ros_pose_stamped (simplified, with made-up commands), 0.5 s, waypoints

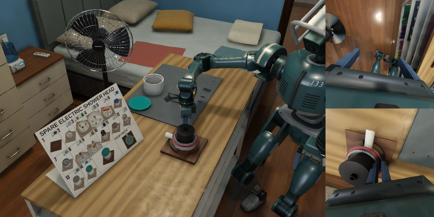R 495 -290 880, 9 12 -99, -62 -77 -16, 10. L 436 276 1037, 0 0 -100, 22 -98 0, 110. Base. Camera 1212 490 1802, -48 -63 -61, -80 60 0
right_pose: {position: {x: 0.4952, y: -0.2897, z: 0.8803}, orientation: {x: -0.939, y: 0.334, z: -0.023, w: 0.074}}
right_gripper: {position: 0.0101}
left_pose: {position: {x: 0.4356, y: 0.2760, z: 1.0365}, orientation: {x: -0.994, y: -0.111, z: -0.002, w: 0.000}}
left_gripper: {position: 0.1100}
base: {forward: 0.0000, left: 0.0000, turn_left: 0.000}

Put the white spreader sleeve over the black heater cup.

right_pose: {position: {x: 0.4889, y: -0.3024, z: 0.9232}, orientation: {x: -0.944, y: 0.320, z: -0.024, w: 0.074}}
left_pose: {position: {x: 0.4357, y: 0.2757, z: 1.0364}, orientation: {x: -0.994, y: -0.111, z: -0.003, w: 0.000}}
